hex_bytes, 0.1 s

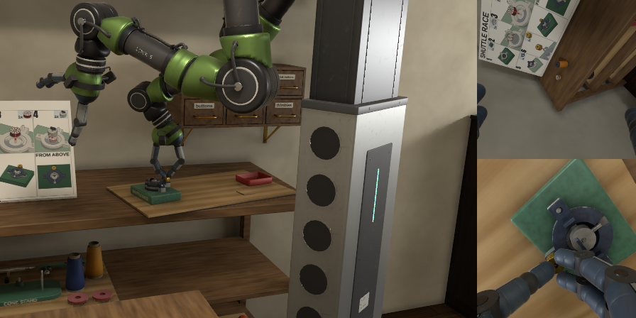R -193 433 1611, -1 100 1, -100 -1 -2, 0, tips 0 -10 144, 12 7 146, -12 7 146. L -388 202 1237, -61 64 46, 51 77 -39, 126, tips 0 75 145, 12 -74 147, -12 -74 147. Base. Camera 512, 1 23 97, 100 -5 0

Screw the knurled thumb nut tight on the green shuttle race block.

8008008007FF800ACCFFF800800800800800800800800800800800800800800800000800800800800800800800800800800800800
